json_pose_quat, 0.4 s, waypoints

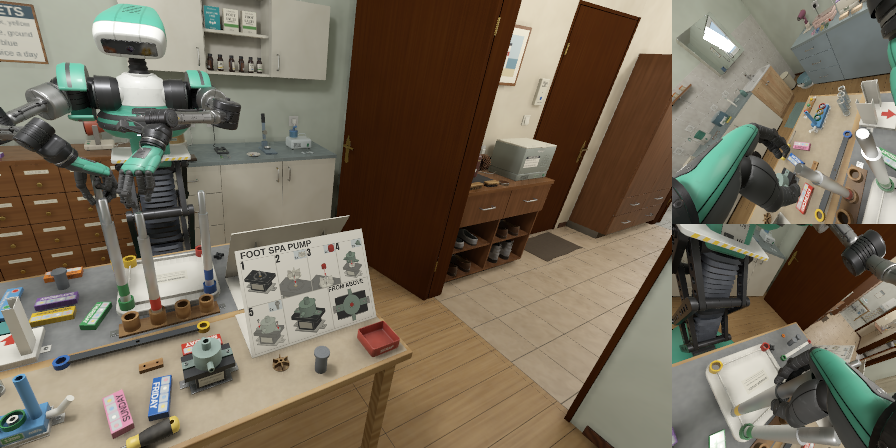R 473 -157 355, 1 1 -100, -43 90 0, 19, tips 15 29 125, 25 62 126, 7 64 125, -11 43 56, -22 42 51. L 640 -56 403, 8 -3 -100, -79 60 -8, 46, tips 15 -16 124, 24 -77 125, 6 -78 125, -10 -40 66, -21 -39 60. Base. Camera 1572 -29 772, -77 46 -44, 48 87 8
{"right": {"position": [0.473, -0.157, 0.355], "rotation": [0.005, -0.221, 0.975, 0.002], "gripper": 0.019, "thumb": [0.015, 0.029, 0.125], "index": [0.025, 0.062, 0.126], "middle": [0.007, 0.064, 0.125], "ring": [-0.011, 0.043, 0.056], "little": [-0.022, 0.042, 0.051]}, "left": {"position": [0.640, -0.056, 0.403], "rotation": [0.032, -0.445, 0.894, -0.032], "gripper": 0.046, "thumb": [0.015, -0.016, 0.124], "index": [0.024, -0.077, 0.125], "middle": [0.006, -0.078, 0.125], "ring": [-0.010, -0.040, 0.066], "little": [-0.021, -0.039, 0.060]}, "base": [0.000, 0.000, 0.000]}

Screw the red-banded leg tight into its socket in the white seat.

{"right": {"position": [0.443, -0.204, 0.336], "rotation": [0.002, -0.367, 0.930, 0.001], "gripper": 0.005, "thumb": [0.019, 0.053, 0.117], "index": [0.022, 0.049, 0.122], "middle": [0.006, 0.054, 0.121]}, "left": {"position": [0.640, -0.064, 0.401], "rotation": [0.001, -0.458, 0.889, -0.001]}}
